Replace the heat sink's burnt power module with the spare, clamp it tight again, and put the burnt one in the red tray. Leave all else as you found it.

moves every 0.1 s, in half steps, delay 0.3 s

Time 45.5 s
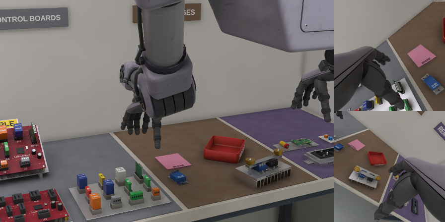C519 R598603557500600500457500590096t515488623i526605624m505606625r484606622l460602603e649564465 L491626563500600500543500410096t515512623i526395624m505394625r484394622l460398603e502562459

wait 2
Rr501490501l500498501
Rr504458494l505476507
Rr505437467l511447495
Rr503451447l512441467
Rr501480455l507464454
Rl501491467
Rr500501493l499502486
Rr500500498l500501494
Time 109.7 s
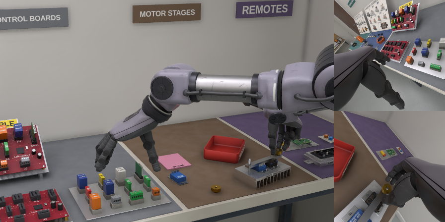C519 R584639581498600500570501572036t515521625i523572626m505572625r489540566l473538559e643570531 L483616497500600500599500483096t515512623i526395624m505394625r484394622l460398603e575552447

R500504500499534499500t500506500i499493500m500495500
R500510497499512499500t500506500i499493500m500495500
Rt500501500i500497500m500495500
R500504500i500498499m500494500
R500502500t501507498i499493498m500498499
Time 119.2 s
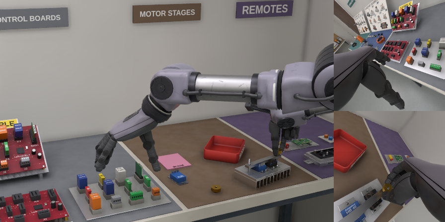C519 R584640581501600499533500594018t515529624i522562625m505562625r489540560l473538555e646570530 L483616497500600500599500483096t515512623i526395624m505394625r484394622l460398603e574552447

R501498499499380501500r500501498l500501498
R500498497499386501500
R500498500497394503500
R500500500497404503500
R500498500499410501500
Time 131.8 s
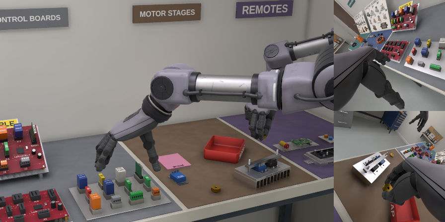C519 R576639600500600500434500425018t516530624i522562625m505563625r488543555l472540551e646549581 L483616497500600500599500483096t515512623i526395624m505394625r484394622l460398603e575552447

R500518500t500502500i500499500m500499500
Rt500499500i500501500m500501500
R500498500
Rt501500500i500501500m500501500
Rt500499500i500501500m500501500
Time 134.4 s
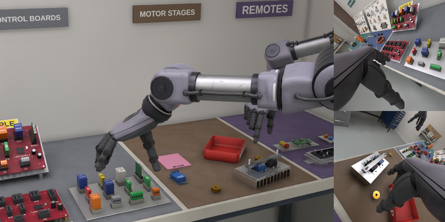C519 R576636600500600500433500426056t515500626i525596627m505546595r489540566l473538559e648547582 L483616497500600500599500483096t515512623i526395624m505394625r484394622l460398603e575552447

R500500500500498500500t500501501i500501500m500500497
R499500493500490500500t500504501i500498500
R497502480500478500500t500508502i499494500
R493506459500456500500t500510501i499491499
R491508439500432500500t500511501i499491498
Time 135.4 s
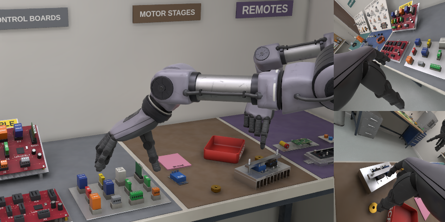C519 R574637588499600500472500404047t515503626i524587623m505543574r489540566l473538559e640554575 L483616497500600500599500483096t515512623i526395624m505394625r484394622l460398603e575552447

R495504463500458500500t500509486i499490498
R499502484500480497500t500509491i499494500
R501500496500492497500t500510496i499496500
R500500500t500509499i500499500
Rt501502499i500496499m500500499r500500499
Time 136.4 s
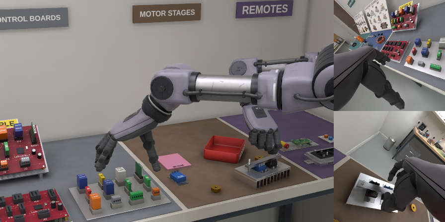C519 R572639571500600500539500408018t516522608i523565609m505543574r489540566l473538559e625563558 L483616497500600500599500483096t515512623i526395624m505394625r484394622l460398603e575552447

R500538500501502501500t500505500i500496501l500500501
R500522500i500497501m500500501r500500501l500500501
Rt500504500i500496500
Rt500503500i500495500
Rt500504500i500495500
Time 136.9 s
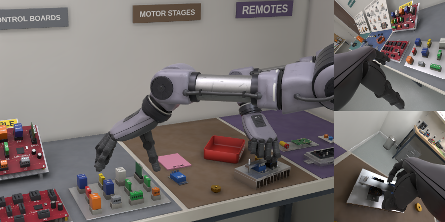C519 R572647571500600500539500408011t516526608i522562609m505543574r489540566l473538560e620563556 L483616497500600500599500483096t515512623i526395624m505394625r484394622l460398603e575552447

Rt500500499i500499500
R500502500t501504498i500497498m500500499r500500499l500500499
Rt501508496i500494495m500500497r500500497l500500497
R500500500t501510496i499492495
Rm500500497r500500497l500500497
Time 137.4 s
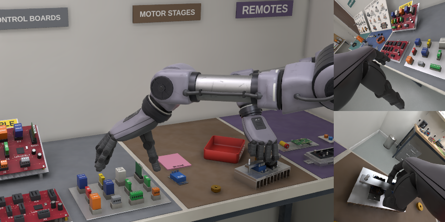C519 R572648571500600500538500408006t515529609i522557610m505543574r489540566l473538560e620563555 L483616497500600500599500483096t515512623i526395624m505394625r484394622l460398603e575552447

Rt501510497i499490495m500500497r500500497
R500498500m500500497l500500498
R500482500m500500497r500500497l500500498
R500466500
R497450500500502500500m500500497r500501497l500501498
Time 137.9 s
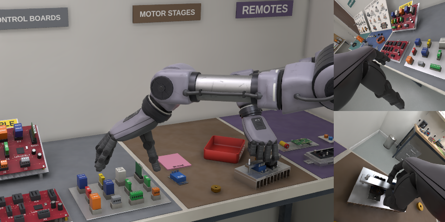C519 R572648571500600500538500408004t515532608i522557609m505543569r489540561l473538556e620563555 L483616497500600500599500483096t515512623i526395624m505394625r484394622l460398603e575552447

R492444500499510499500
R475456503499530499500m500500497r500501498l500501498
R459476504499554501500
R439492504499580501500
R428498503500598500500t503509497m500501499r500501499l500501499
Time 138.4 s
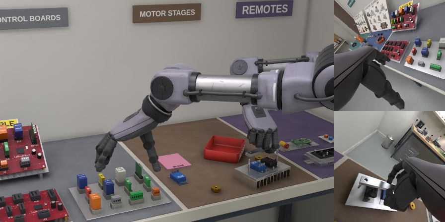C519 R571637571500600500533500406003t514532608i522557610m505544565r488541557l473539553e625563558 L483616497500600500599500483096t515512623i526395624m505394625r484394622l460398603e575552447

R418500505500610500500
R418500505500612503500
R421500505500608503500
R426500505500600503500
R441502502500580503500
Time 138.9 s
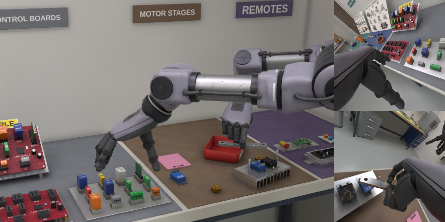C519 R554636572501600500458500409004t515532608i522557610m505544563r488543556l472540551e629561563 L483616497500600500599500483096t515512623i526395624m505394625r484394622l460398603e575552447

R462512501501556501500
R479542501501532501500
R489572500501514501500
R496592501501504501500i499489493
R499594501
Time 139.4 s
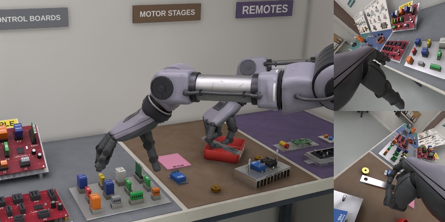C519 R540638572500600499409500458004t515532608i522557610m505544563r488543556l472540551e631565556 L483616497500600500599500483096t515512623i526395624m505394625r484394622l460398603e575552447

R499572499
R500548500t501507498i499492495
Rt501502499i500497498
Rt500499500i500501500
hold
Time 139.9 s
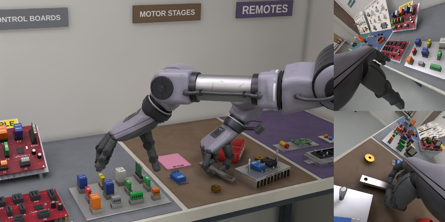C519 R539658572500600499408499461004t515532608i522557610m505545563r488543556l472540551e619565551 L483616497500600500599500483096t515512623i526395624m505394625r484394622l460398603e575552447

Ri500501500
Rt500499500
Rt500497500i500503500
Rt501493500i501508500m500499503r500499503l500499502
R500496500t500499500i500503500m500499506r500499505l500499504
R501478499t500499500i500503499m500500506r500499505l501498505
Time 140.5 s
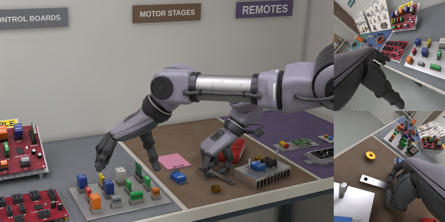C519 R539659573500600500408499461007t515530608i522559610m505545563r488543556l472540551e616564551 L483616497500600500599500483096t515512623i526395624m505394625r484394622l460398603e575552447

R500456500t500497500i500505499m500500506r500499505l500499505
R500422500501500499500t500492501i501509500m500500505r500499505l500499504
R500400500t500489501i501510500m500500504r500499504l500500503
R507410501500492500500t500490503i501510501
R516436502500480500500t500495502
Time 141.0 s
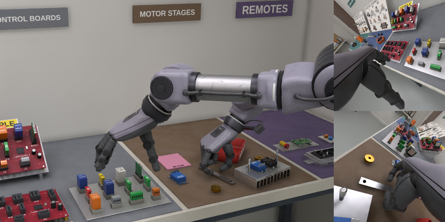C519 R539655572500600500408500461014t515525608i523565609m505544570r489541562l473538556e621565551 L483616497500600500599500483096t515512623i526395624m505394625r484394622l460398603e575552447

R534468503500456500500t500499500i500503501
R554490503499432499500
R573502506499408499500
R586506508500390500500
R593508507497382500500
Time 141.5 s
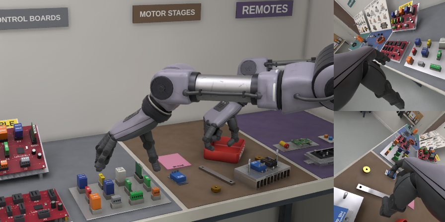C519 R542637573500600501415500448032t515514611i524578611m505544574r489540566l473538559e632564557 L483616497500600500599500483096t515512623i526395624m505394625r484394622l460398603e575552447

R593508504499384499500
R588506504499390499500
R582508504499400499500
R559506504499426496500
R538504502500452497500
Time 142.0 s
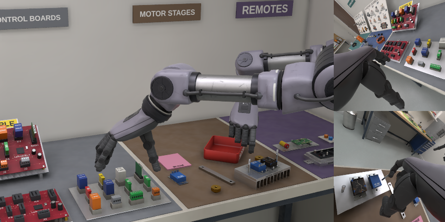C519 R563638574499600501489501401032t515514610i524578611m505544574r489540566l473538559e629561564 L483616497500600500599500483096t515512623i526395624m505394625r484394622l460398603e575552447

R517502500500478497500
hold
hold
hold
R500514500500500500500
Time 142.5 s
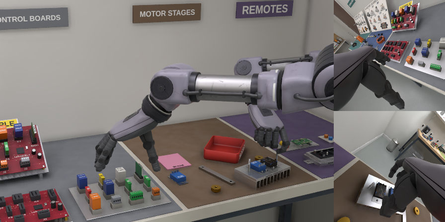C519 R577639575499600500545500411032t515514610i524578611m505544574r489540566l473538559e628562560 L483616497500600500599500483096t515512623i526395624m505394625r484394622l460398603e575552447

R499528499
R499540499
R499540499t500502498i500498499
R499536501t500505498i499495499
R500530500
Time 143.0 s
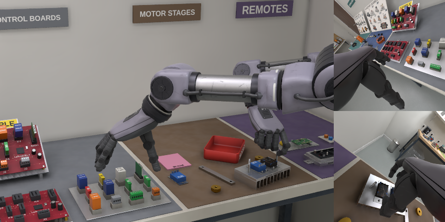C519 R577642575500600500545500411032t515514610i524578611m505544574r489540566l473538559e626563559 L483616497500600500599500483096t515512623i526395624m505394625r484394622l460398603e575552447

R500516500t500504500i499496500
Rt500505500i499495500
Ri499495500
Ri499494500
Ri500497498
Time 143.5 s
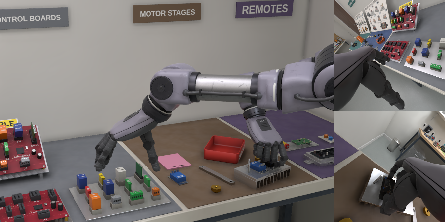C519 R577650575500600500545500411025t515519608i523573610m505544574r489540566l473538559e620563557 L483616497500600500599500483096t515512623i526395624m505394625r484394622l460398603e575552447

Rt501506498i500494496m500500497r500500497l500500498
Rt501510497i499491495
Rm500500497r500500497l500500497
Rt501510498i499490497m500500497r500500497
Rm500500497l500500498
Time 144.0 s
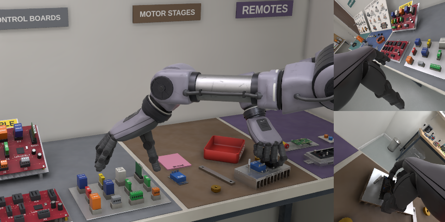C519 R577650575500600500545500411020t515521608i523569609m505544573r489540565l473538559e620563557 L483616497500600500599500483096t515512623i526395624m505394625r484394622l460398603e575552447

R500498500m500500497r500500497l500500498
R500486500
R500470500m500500497r500501497l500501498
R499446501
R500430500t502510497m500500497r500501498l500501498
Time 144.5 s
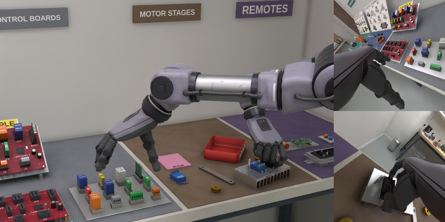C519 R577650575500600500545500411019t514522608i523569610m505544568r489540560l473538555e620563557 L483616497500600500599500483096t515512623i526395624m505394625r484394622l460398603e575552447

R500436500
R503456500
R500478500m500501499r500502499l500501499
hold
hold
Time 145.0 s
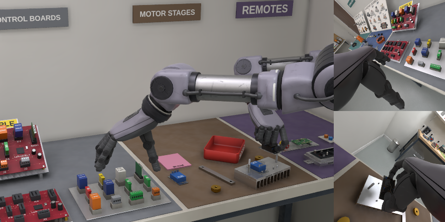C519 R577637575499600501545501411019t514522608i523569610m505544564r488541557l473539552e629562560 L483616497500600500599500483096t515512623i526395624m505394625r484394622l460398603e575552447

hold
B501500501
B507495511
B517486529
B527477546
B532473553
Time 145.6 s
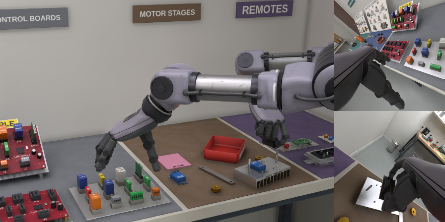C519 R577634575500600500545500411020t515522608i523569610m505545563r488543555l472540551e630562562 L483616497500600500599500484096t515512623i526395624m505394625r484394622l460398603e574552447

R498500501499500498500 B531474551
B522482536
B510492517
hold
hold
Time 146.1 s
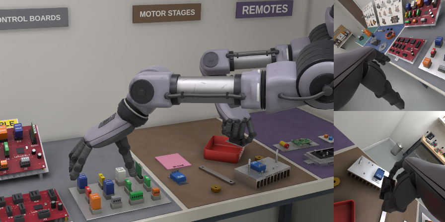C519 R550634577500600500557500418020t515522608i523569610m505545563r488543556l472540551e605562572 L469616487500600500600500498096t515512623i526395624m505394625r484394622l460398603e567552450

R502500499
hold
hold
hold
hold
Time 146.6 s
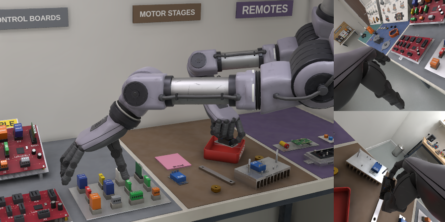C519 R545634577500600500560499420020t515522608i523569610m505545563r488543556l472540551e600562573 L467616484500600500600500501096t515512623i526395624m505394625r484394622l460398603e566552450

R501500512500514500500
R502500525500532500500
R505500550501562502500
R506500566501588502500
R510498583500608500500
R509498588498616501500
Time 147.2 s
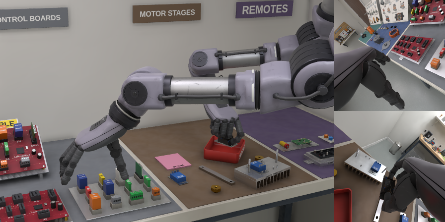C519 R545634578500600500555499416020t515522608i523569610m505545563r488543556l472540551e602560576 L467616484500600500600500501096t515512623i526395624m505394625r484394622l460398603e566552450

R510498590499618503500
R510498585501616502500
R509498576501602502500
R506504562499582503500
R504524538499552503500
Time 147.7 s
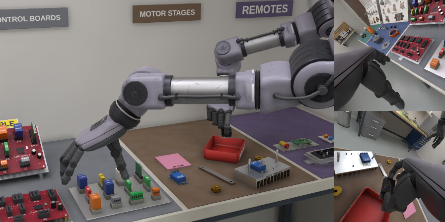C519 R548634598501600500464500407020t515522608i523569610m505545563r488543556l472540551e618545598 L467616484500600500600500501096t515512623i526395624m505394625r484394622l460398603e566552450

R503546522501530502500
R500556507
R498550501
R500528500
hold
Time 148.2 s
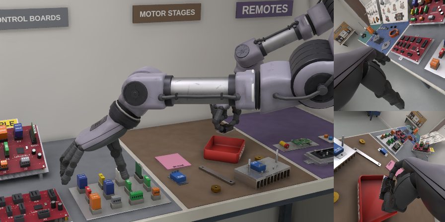C519 R549639612500600500416500445020t515522608i523569610m505545563r488543556l472540551e625540602 L467616484500600500600500501096t515512623i526395624m505394625r484394622l460398603e565552450

R501500502500500500500
hold
hold
R500478500
R500456500
